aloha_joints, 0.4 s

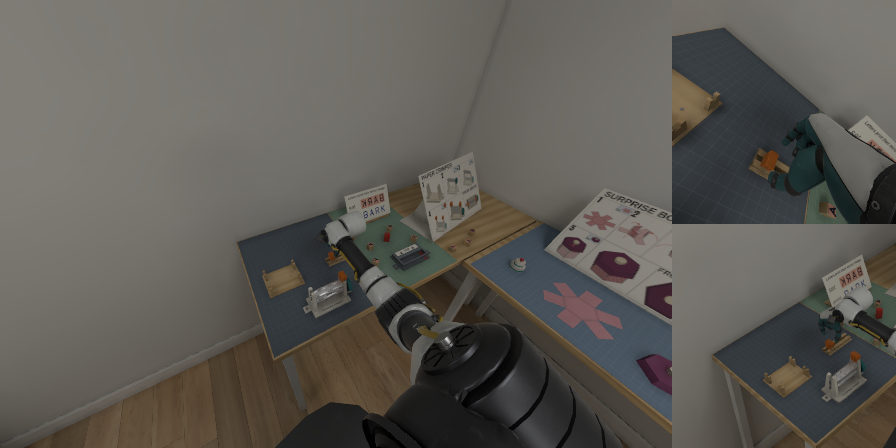R joints 24 28 71 24 -60 3, 553 -469 71, 0 0 -100, 98 -20 0, 29, tips 15 17 125, 15 77 126, 6 44 74, -10 40 66, -22 39 59. Torso joints 420. Base. Head -41 39. Camera 59 -61 731, 58 -50 -64, -65 -76 0
[0.426, 0.491, 1.237, 0.411, -1.045, 0.052, 0.30, 0.015, 0.017, 0.125, 0.015, 0.077, 0.126, 0.006, 0.044, 0.074, -0.010, 0.040, 0.066, -0.022, 0.039, 0.059, 0.420, 0.000, 0.000, 0.000, -0.712, 0.687]

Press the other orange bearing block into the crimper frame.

[0.432, 0.467, 1.154, 0.394, -0.973, 0.037, 0.19, 0.015, 0.027, 0.123, 0.016, 0.066, 0.124, 0.006, 0.044, 0.074, -0.010, 0.040, 0.065, -0.021, 0.039, 0.058, 0.420, 0.000, 0.000, 0.000, -0.709, 0.687]
